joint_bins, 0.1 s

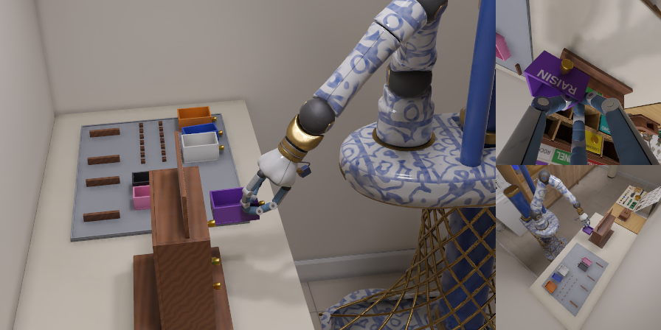R joints -83 34 -46 114 -4 15 -40, 494 299 971, 58 0 -82, -2 100 -1, 0, tips 0 -10 146, 5 4 146, -5 4 145. Torso joints 558. Base. Camera 634 1663 1871, -9 -86 -50, -99 12 -3

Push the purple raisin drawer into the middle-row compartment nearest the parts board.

132 130 131 122 129 131 127 39 128 128 128 128 128 128 128 128 128 128 128 128 128
